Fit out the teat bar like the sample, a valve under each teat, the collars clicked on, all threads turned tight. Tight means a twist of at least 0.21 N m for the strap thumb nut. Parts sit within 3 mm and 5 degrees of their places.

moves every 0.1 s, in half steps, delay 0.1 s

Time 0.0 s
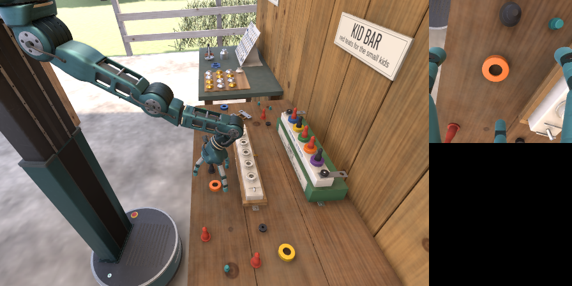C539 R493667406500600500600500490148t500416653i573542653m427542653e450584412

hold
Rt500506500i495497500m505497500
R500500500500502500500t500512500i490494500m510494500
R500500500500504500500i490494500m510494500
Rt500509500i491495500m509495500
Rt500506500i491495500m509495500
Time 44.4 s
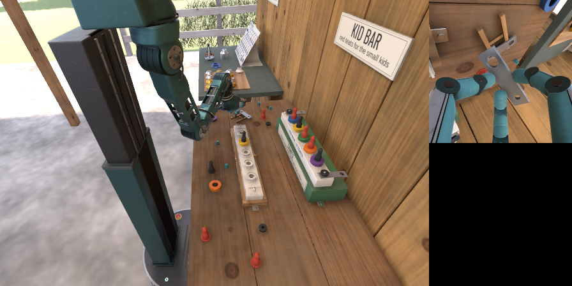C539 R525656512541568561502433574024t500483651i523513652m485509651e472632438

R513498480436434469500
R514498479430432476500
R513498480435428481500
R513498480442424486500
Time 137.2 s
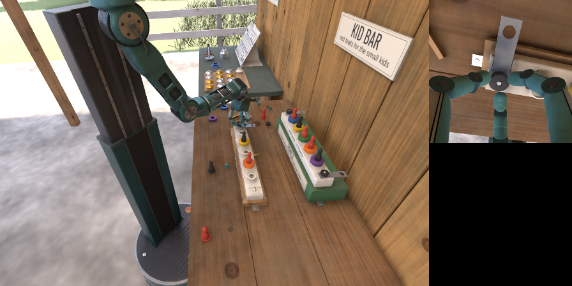C539 R525666492500600499492499400029t500475651i518510651m480511651e469606437

R503500501501388502500i501501500
R502500499501388502500t500500501i503502501m499501501
R500498500500388500500
R500500500500388500500t500499500i503502501m498501501
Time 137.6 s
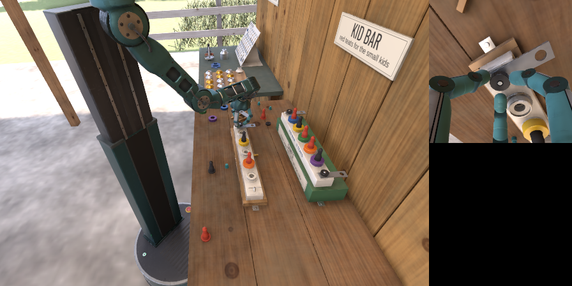C539 R525666492501600500570499428032t500475652i520512651m479512651e482598444

R500500500502388499500t500499500
R500498500501388497500i502501501
R498498501502388495500t500499500
R498498501503388492500
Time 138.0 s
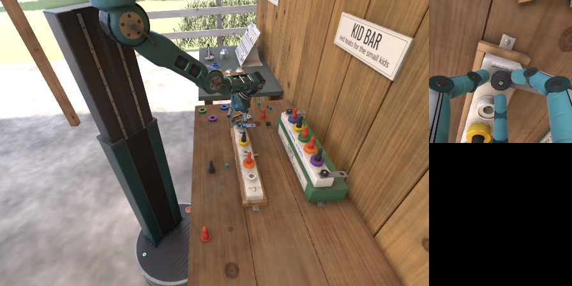C539 R525666493503600502600497505035t500474652i523513652m478513652e491585455

R497498499500388491500m499501500
R497498499498390492500
R498500501496388496500
R498502501491388500500
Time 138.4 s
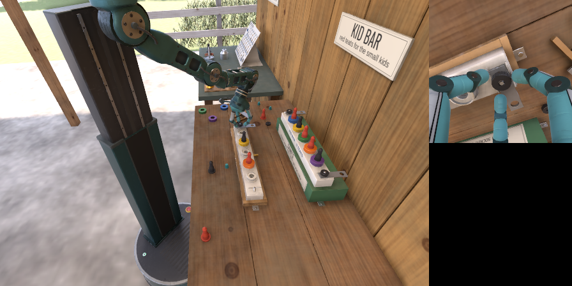C539 R525666492505600505561493579036t500473652i523513652m477513652e488583462

R501500502490388503500
R501500502491388504500
R498502501495388503500
R499502498497388499500
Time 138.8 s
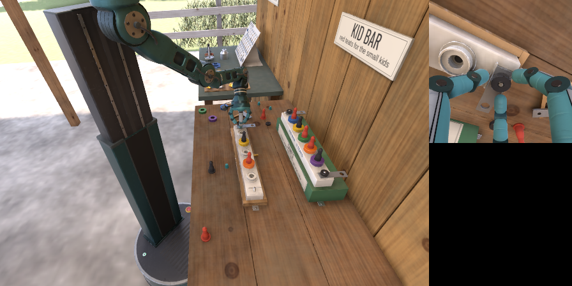C539 R525666493500600501481499598036t500473652i523513652m477513652e480589462

R498500496499388498500
R497500499499390498500
R497500499500388500500
R499502498500388500500
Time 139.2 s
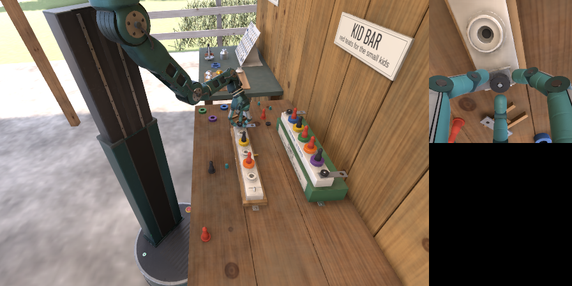C539 R525666493499600500414499550036t500473652i523513652m477513652e468602451

R501502497500388500500
R499500498500392500500
R500500500501404497500
R502500499501424497500
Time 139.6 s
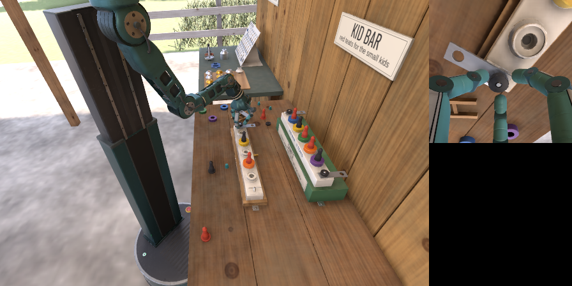C539 R525666493500600500404500473036t500473652i523513652m477513652e462608440

R502500499502458499500
hold
R502502499500498500500
hold
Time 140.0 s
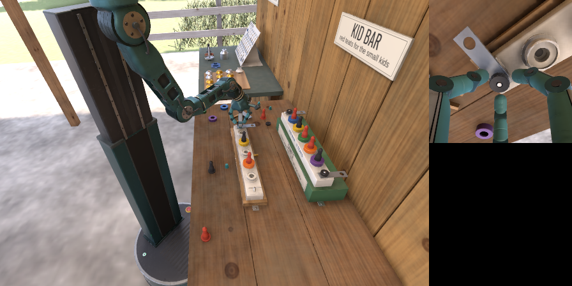C539 R525666493500600500411500455036t500473652i523513652m477513652e462609438

R499500498
Rt500503500i497498500m502499500
R498500501500498500500t500504500i496498500m503498500
R499500503t500504500i496497500
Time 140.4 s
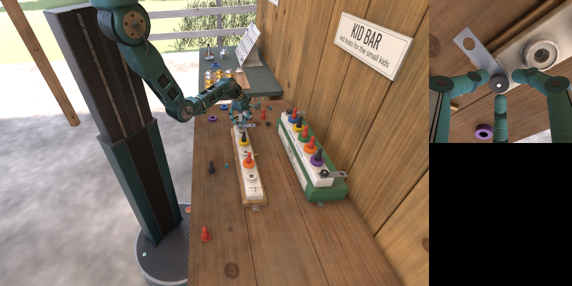C539 R525666493500600500411501454033t500476652i521512653m478513652e462609438

Rt500504500i496497500m503498500
R501500502500502500500t500504500i496497500m503498500
R500500500t500505500i496497500m503498500
R500500500500498500500t500499500i499500500m503498501
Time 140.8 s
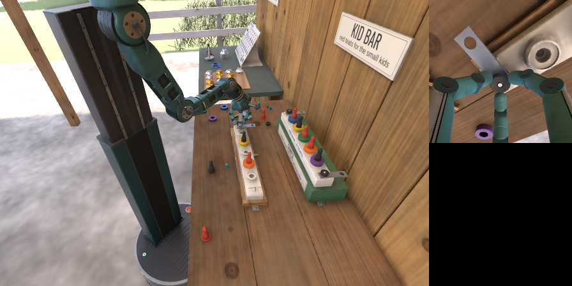C539 R525666493500600500411501455025t500479653i518510653m481511652e462609439

R497500499498500501500m503498501
R497500499498512501500t500503499i496498498m502499499
R500502500500544500500t500521491i476486486m521488487
R500502500500576500500t500532482i464479472m532481474
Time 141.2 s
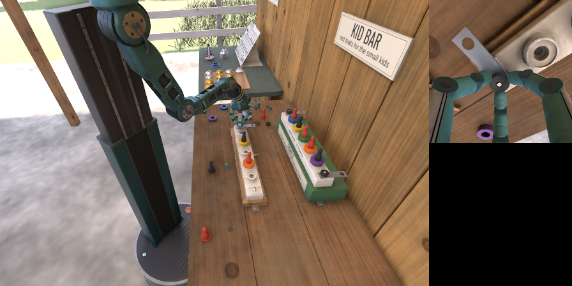C539 R525666493500600500405500468022t500480652i516509652m484509652e462608440

R500500500500596500500t500531481i465479471m533481473
R501500502500608500500t500533479i463478469m535479470
R501498502500612500500t500536475i461477463m538477465
R501498502500612500500t500539471i458475457m541476459
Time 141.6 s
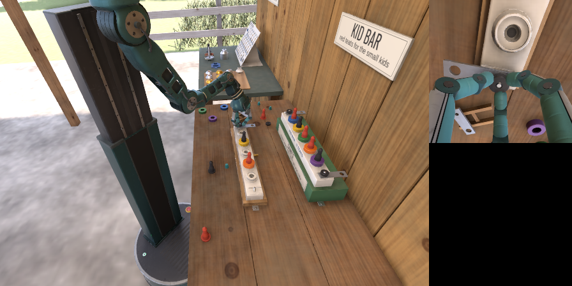C539 R525667493500600500410500544019t500481652i514508652m485509651e467603450

R502498499500612500500t500540471i458475457
R502498499500612500500i458475457m541476459
R502498499502614499500i458475457m541476459
R501498497504614498500
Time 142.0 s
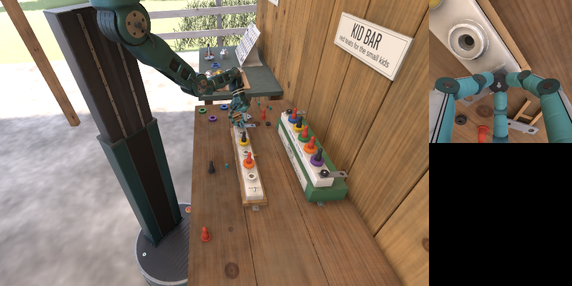C539 R525667493501600501475500597019t500481652i514508651m485509651e478590462

R501498497507612496500
R498498496510612497500
R499496498511612499500
R499498498510612502500
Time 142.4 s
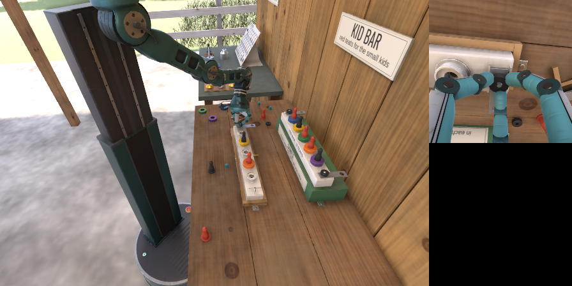C539 R525667493505600504555494583019t500481652i514508652m485509651e488582463

R502498499506614504500
R500504500504614507500i461476461m538477462
R500506500501612511500i461476460m538476461
R500506500498612510500i461476460m538476461
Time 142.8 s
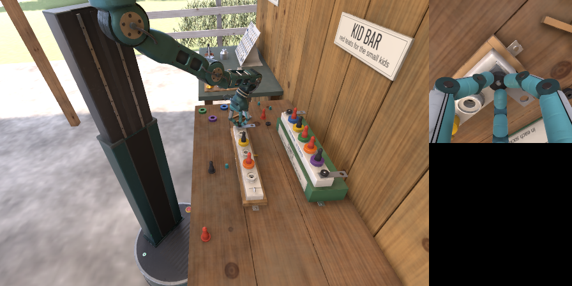C539 R525665493504600502599496512013t500485650i512507651m487508650e492583457

R498508501499612507500t500534475i460477457m540477459
R498508501500614504500
R496508502501612502500
R496508502500612500500
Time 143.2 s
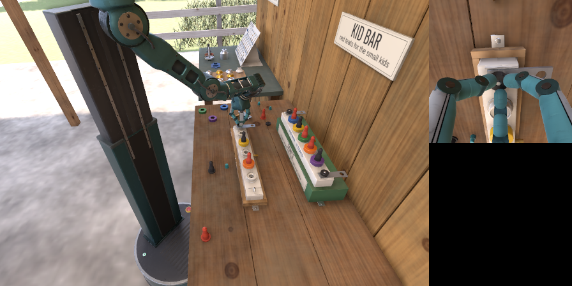C539 R525666492501600500575499434013t500485650i512507651m487508650e484596446

R496508502500614500500
R497508504503614501500
R497508504502614499500
R497508504502610499500
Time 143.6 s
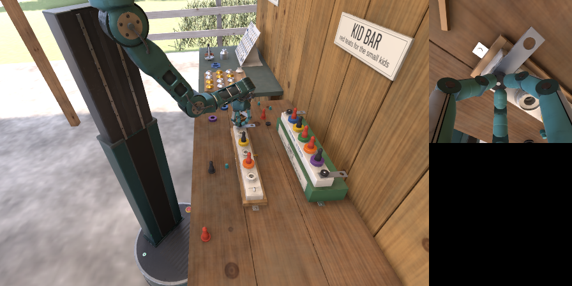C539 R525666492500600499499499400013t500485650i512507651m487508651e471606438

R500508504502598499500
R500508504502578499500
R501508506502542499500
hold
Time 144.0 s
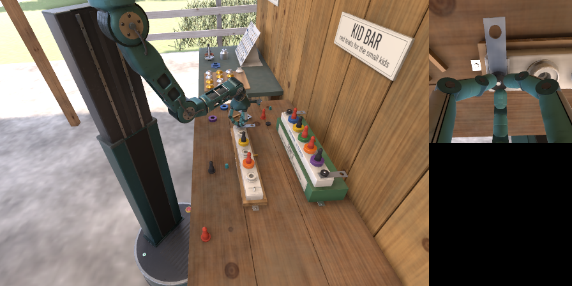C539 R525666492500600499446499416013t500485650i512507651m487508650e464608437

R503506505502502499500
hold
hold
R502506504502502499500t500533476i461477459m539478461
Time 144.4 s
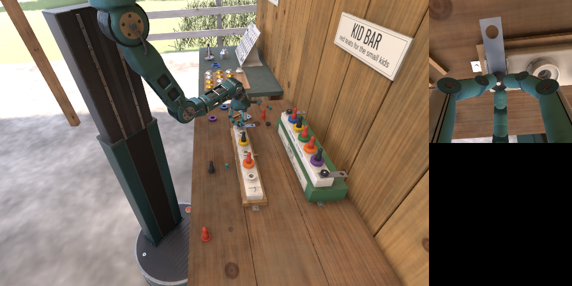C539 R525666492500600499445499417013t500485650i512507651m487508650e464608437

Rt500521486i472484476m528484477
R502506504502498499500t500501498i495497495m506497495
R502504504502488499500t500489503i510506502m491505502
R502504504502460499500t500487503i513507502m489506502
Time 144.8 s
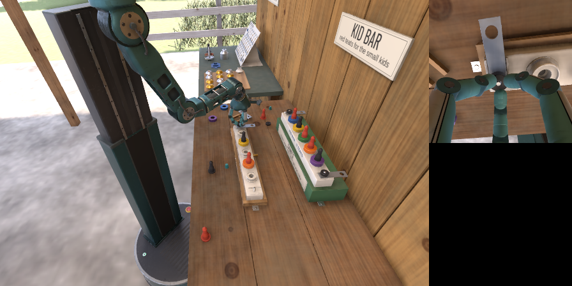C539 R525666492499600500447499415014t500485649i513507650m486508649e464608437

R502504504502432499500t500485504i514508503m487507503
R503504501502408499500t500490502m493504502
R504498500502394499500t500498501i502501501m498501501
R503498501502388499500t500502500i499499500m501499500
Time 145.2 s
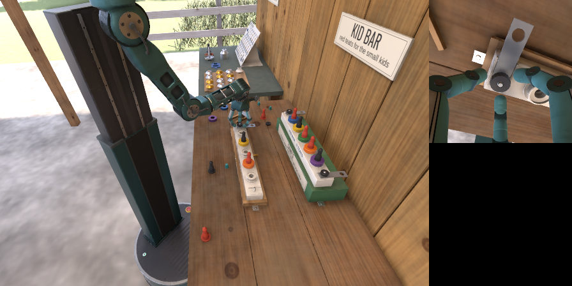C539 R525666493500600499508500400042t500470653i526515653m475514653e472605439

R503498501502388499500
R501498502500388500500i498499500
R501498502500388500500
R500500500501388497500
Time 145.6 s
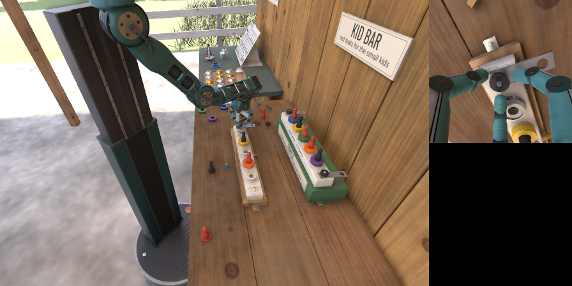C539 R525666493501600500580500441038t500473653i524514653m476514652e485595447

R497500499502386495500
R497498499503388492500
R497498499502388490500
R497500499499388489500
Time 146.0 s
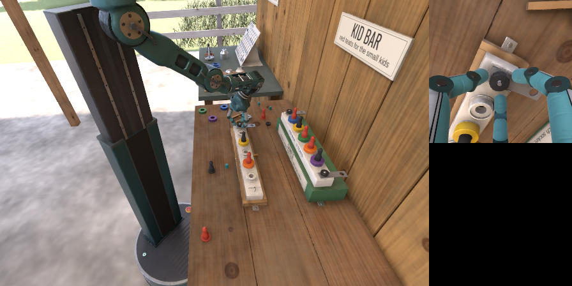C539 R525666493505600504597494522037t500473653i523513653m477514652e490585456

R498498501497388490500
R499500503495390494500
R499500503492390497500
R501500502489388501500
